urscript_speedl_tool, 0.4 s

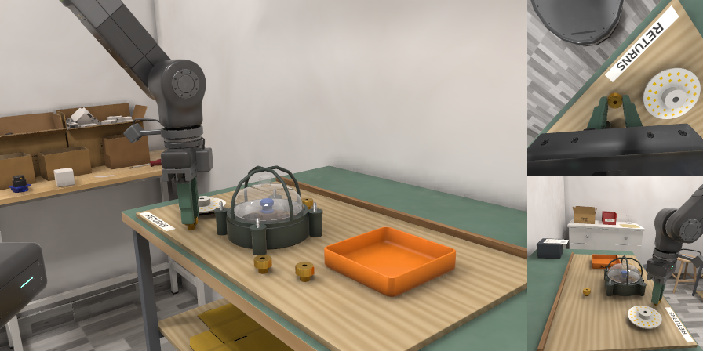R -141 262 799, 1 100 0, 11 0 99, 24. Camera 298, -1 24 97, 100 5 0

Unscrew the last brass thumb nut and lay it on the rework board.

speedl(in_tool([-0.002, -0.001, -0.004, 0.00, 0.00, 0.00]), a=5)
rq_move(173)
